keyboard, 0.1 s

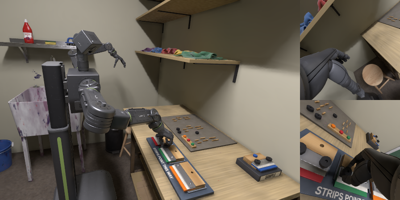R 117 503 755, 0 100 0, 100 0 9, 14, tips 12 20 104, 13 56 106, 6 38 59, -8 35 52, -19 34 47. L -276 187 1529, 0 100 0, -92 0 -40, 81, tips 13 10 103, 18 -89 104, 3 -90 105, -11 -90 102, -24 -88 86. Base. Camera 559, 2 31 95, 100 -6 0

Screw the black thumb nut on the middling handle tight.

R> z3 thumb -4 0 0 index 3 0 0
